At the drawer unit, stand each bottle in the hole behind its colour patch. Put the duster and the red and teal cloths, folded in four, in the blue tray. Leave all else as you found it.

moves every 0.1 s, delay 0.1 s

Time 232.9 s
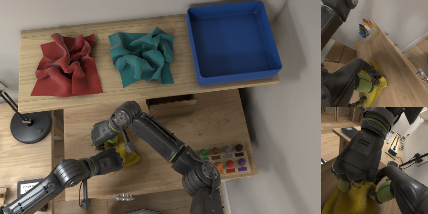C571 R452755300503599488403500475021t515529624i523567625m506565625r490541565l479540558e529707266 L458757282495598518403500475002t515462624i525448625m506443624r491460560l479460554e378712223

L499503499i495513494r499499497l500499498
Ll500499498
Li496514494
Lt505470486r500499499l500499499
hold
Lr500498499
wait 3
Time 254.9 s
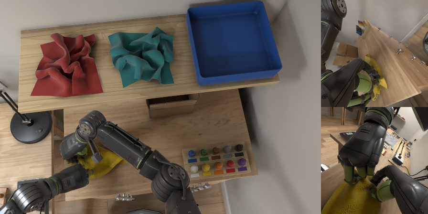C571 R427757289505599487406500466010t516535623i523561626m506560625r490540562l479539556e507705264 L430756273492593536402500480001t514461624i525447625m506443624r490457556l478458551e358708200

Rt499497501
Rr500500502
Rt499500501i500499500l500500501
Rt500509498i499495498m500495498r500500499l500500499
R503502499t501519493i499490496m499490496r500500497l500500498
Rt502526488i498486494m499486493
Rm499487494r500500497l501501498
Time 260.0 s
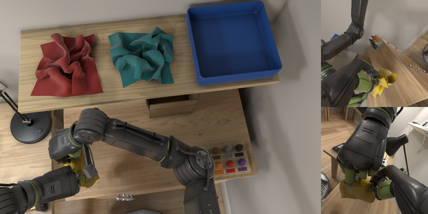C571 R434709283501600494402500483002t518539624i526557625m510555625r490542556l478542551e522692273 L436708265495595531401500484000t515461624i525447626m506444624r490457556l478458551e356689213

hold
hold
hold
hold
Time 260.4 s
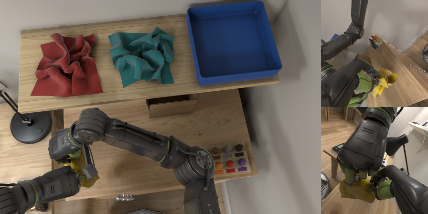C571 R434709283501600494402500483002t518539624i526557625m509555625r490542556l478542551e522692273 L436708265495595531401500484000t515461624i525447626m506444624r490457556l478458551e356689213

hold
hold
hold
R504502500 L504502499
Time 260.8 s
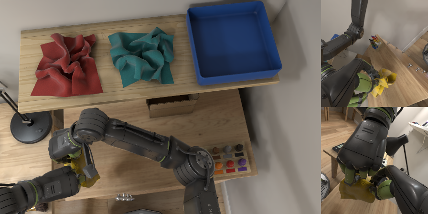C571 R434709283501600494402500483002t518539624i526557625m509555626r490542556l478542551e522692273 L436708265495595531401500484000t515461624i525447626m506444624r490457556l478458551e356689213

R506507500 L507506499
R510513501 L510512500
R514517501 L513517501
R520519502 L519519502
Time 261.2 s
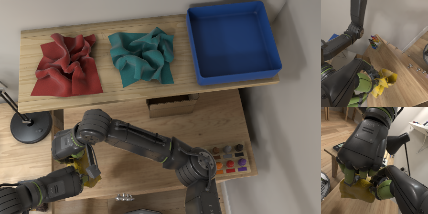C571 R436712284501600494402500483002t518539624i526557625m509555626r490542556l478542551e524694273 L438711265495595531401500484000t514461624i525447626m506444624r490457556l478458551e357691213

R525518503 L526519502
R532514504 L532515503
R536511505 L536510505500500500500
R537511505 L537510505
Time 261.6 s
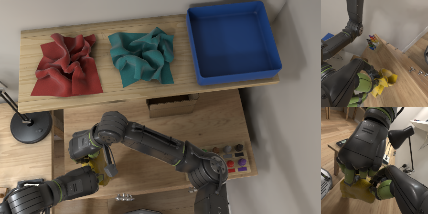C571 R446720285501600494401500483002t518539624i526557625m509555626r490542556l478542551e534699270 L448720267495595531401500484000t514461624i525447626m506444624r490457556l478458551e363697219

R535513505 L536513505
R530516505 L530517505
R525519505 L525519505
R519518505 L520518504
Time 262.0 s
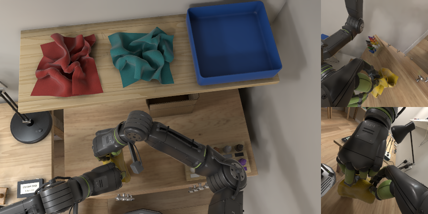C571 R461726288501600494401500483002t518539624i526557625m509555626r490542556l478542551e547703266 L463726270494595531401500484000t515461624i525447626m506444624r490457556l478458551e375702228

R514514504 L515514503
R510510502 L510510502
R506506500 L506506500
R503502500
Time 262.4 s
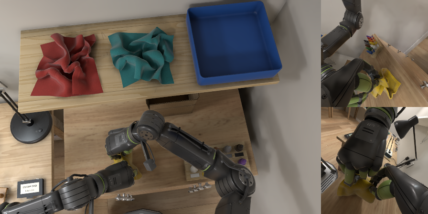C571 R468733290501600494402500483002t518539624i526557625m509555626r490542556l478542551e553705263 L470733272495595531401500484000t515461624i525447626m506444624r490457556l478458551e381706230

hold
L500499499
hold
hold
hold
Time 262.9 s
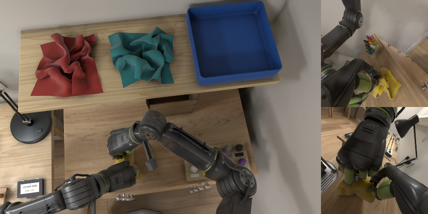C571 R469734290501600494401500483002t518539624i526557625m509555626r490542556l478542551e553705263 L471733272495595531401500484000t515461624i525447626m506444624r490457556l478458551e382706230

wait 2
Rt500523490i496488496m496488494r500500501l500500501
Rt498506497i497499499m497500498r500499504l501498503
Rt498488500i498511500m499513499r501498508l501499504
Rt498482501i499514500m500516500r500499505l500499504
Rt498481501i500514500m500516500
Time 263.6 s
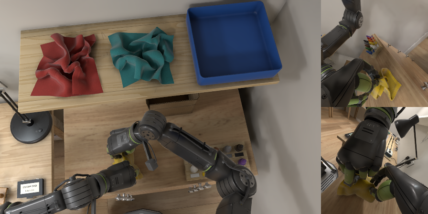C571 R469734290501600494401500483015t516534623i524564625m507563625r490541562l479541555e553705263 L471733272495595531401500484000t515461624i525447626m506444624r490457556l478458551e382706230

Rt499490501i500506500m499507501r500500502l500500502
Rt500498500i500501500m500501500
Rr500500502l500500502
Rr500500502
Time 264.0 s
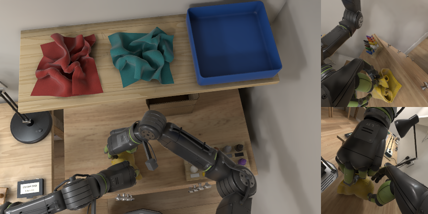C571 R469734290501600494401500483036t515521624i524573625m507572625r490541565l478540558e553705263 L471733272495595531401500484000t515461624i525447626m506444624r490457556l478458551e382706230

hold
Rl501499501
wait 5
R500498500
R501496501
R502494504
R503493507
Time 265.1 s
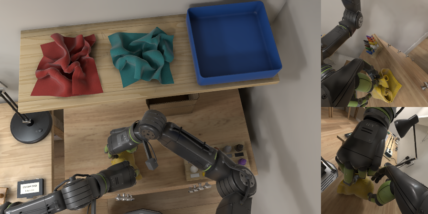C571 R469733290501600494401500483036t515521624i524572625m507572625r490540566l479539559e553705263 L471733272495595531401500484000t515461624i525447626m506444624r490457556l478458551e382706230

R506494509501501500500
R509498510502502500500
R512503509503502500500
R513507508503502500500
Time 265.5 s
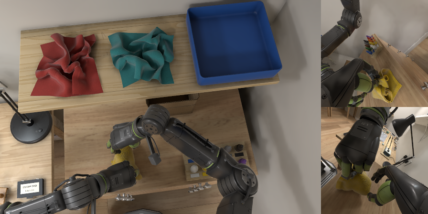C571 R472732295501600495401500484036t515521624i524572625m507572625r490540566l479539559e554704264 L471733272495595531401500484000t515461624i525447626m506444624r490457556l478458551e382706230

R512507507503502500500
R510506506503501500500
R507505504 L499499499
R504503502501501500500
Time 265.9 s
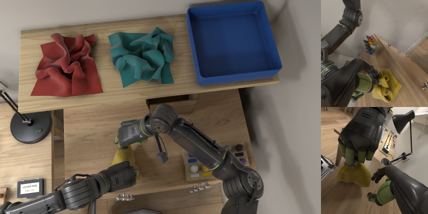C571 R477735298501600500401501487036t515521624i524572625m507572625r490540566l479539559e558704262 L471733272495595531401500484000t515461624i525447626m506444624r490457556l478458551e382706230

R502501500
hold
hold
hold
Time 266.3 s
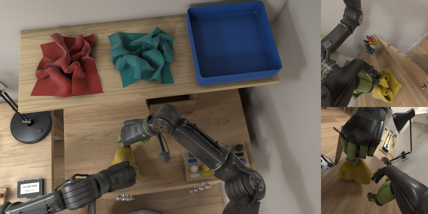C571 R478736299501600500401501487036t515521624i524572625m507572625r490540566l479539559e559705261 L471733272495595531401500484000t515461624i525447626m506444624r490457556l478458551e381706230

hold
hold
R498499498
hold
R498499499
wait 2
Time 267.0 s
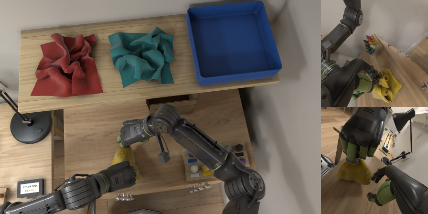C571 R478736299501600500401501487036t515521624i524572625m507572625r490540566l479539559e559705261 L471733272495595531401500484000t515461624i525447626m506444624r490457556l478458551e381706230

R503499499500501500500
R506499500500502501500
R509499501500503501500
R513499502500504500500
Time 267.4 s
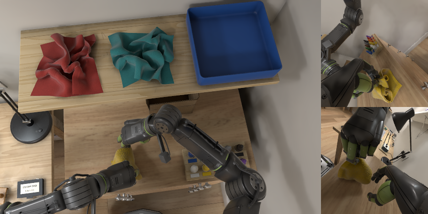C571 R479736300500600500401500489036t515521624i524572625m507572625r490540566l479539559e560705260 L471733272495595531401500484000t515461624i525447626m506444624r490457556l478458551e381706230

R517499503500505500500
R520499503500507500500
R522500503500508500500 L502501500499499500500
R523500504500507500500 L504503501498498499500
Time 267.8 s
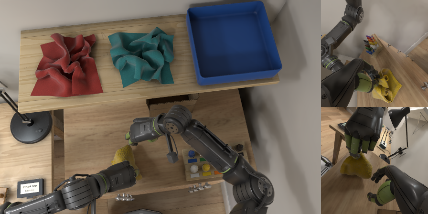C571 R486736301500600500400500497036t515521624i524572625m507572625r490540566l479539559e565704257 L471733272495595531401500484000t515461624i525447626m506444624r490457556l478458551e381706230

R523500505500507500500 L507506502497497499500
R522500504500508500500 L510509504497496499500
R521500504500507500500e516493491 L513512506496496499500
R520500503500506500500 L515514507495495499500
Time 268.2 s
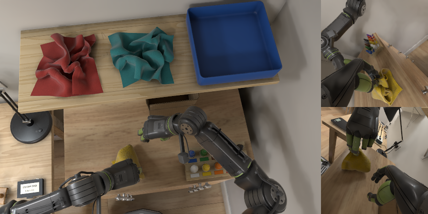C571 R496737303500600500400500508036t515521624i524572625m507572625r490540566l479539559e573703253 L474736273494596527402500480000t514461624i525447626m506444624r490457556l478458551e385708231

R516499503500505500500 L517516507494494498500
R512499502500505500500 L517517507495495498500
R508499501 L515516507496495498500
R505499500500502499500 L514515507497496499500
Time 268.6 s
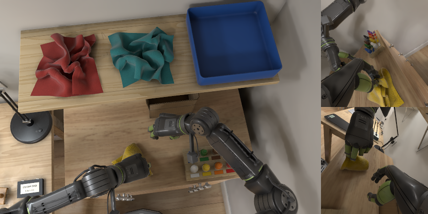C571 R504737305499600500401499516036t515521624i524572625m507572625r490540566l479539559e578701250 L482744276495598519404500472000t514461624i525447626m506444624r490457556l478458551e393712233

R502499499 L512513505497497499500
L509510504498497499500
L506506502499498499500
L503503501
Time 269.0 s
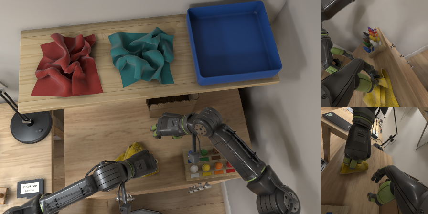C571 R505737306500600500402500518036t515521624i524572625m507572625r490540566l479539559e579700249 L487750279495599514406500467000t514460624i525447626m506444624r490457556l478458551e399714234

L501501499
L500500499500500500500
hold
hold
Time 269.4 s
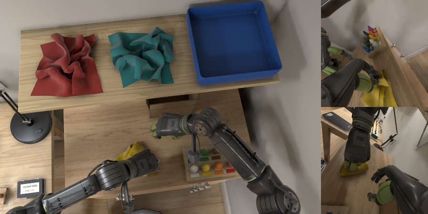C571 R505737305500600500402500518036t515521624i524572625m507572625r490540566l479539559e579700249 L488751280495599513406500466000t514460624i525447626m506444624r490457556l478458551e400715234

hold
hold
L498498498
L497498498
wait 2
